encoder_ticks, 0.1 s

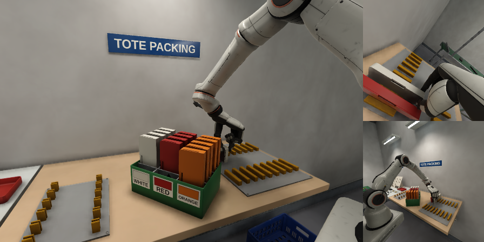R joints 13 41 90 -64 74 102, 614 -272 70, -1 -1 -100, -34 -94 1, 9, tips 21 45 176, 22 88 178, 9 62 106, -14 57 94, -30 56 84. Torso joints 542. Base. Camera 146 399 395, 74 -63 -24, -64 -77 2
2199,2510,3074,1322,2886,3204,9,21,45,176,22,88,178,9,62,106,-14,57,94,-30,56,84,542,0,0,2048

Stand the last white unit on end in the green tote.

2198,2514,3075,1321,2882,3209,10,21,45,176,21,88,178,9,62,105,-14,57,94,-30,56,84,542,0,0,2048
